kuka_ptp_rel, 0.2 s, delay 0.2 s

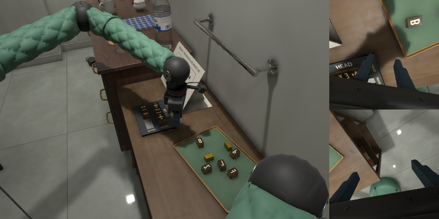R joints 94 37 -86 89 93 -96 51, 870 -175 219, 0 0 -100, 0 -100 0, 110. L joints 97 59 -104 107 91 -81 36, 750 353 79, 0 0 -100, -20 -98 1, 43. Torso joints 493. Camera 740 -352 711, -4 77 -64, 100 0 -7

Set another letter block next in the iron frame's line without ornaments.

R: PTP_REL {A1 0.04, A2 0.00, A3 0.01, A4 0.08, A5 0.00, A6 -0.03, A7 0.08}
L: PTP_REL {A1 -0.81, A2 -3.21, A3 0.68, A4 -3.32, A5 0.17, A6 0.06, A7 7.40}
